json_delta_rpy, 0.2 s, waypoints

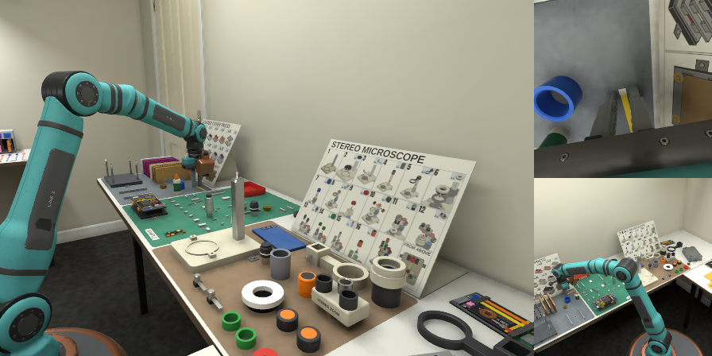R 817 -167 795, -1 1 -100, 78 -62 -1, 17. Base. Camera -507 -795 1182, 94 22 -24, 23 -97 0

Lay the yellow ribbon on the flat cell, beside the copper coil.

{"arm": {"position": {"x": -0.1, "y": 0.1, "z": -5.3}}, "base": {"forward": 0.0, "left": -0.3, "turn_left": 0.0}}
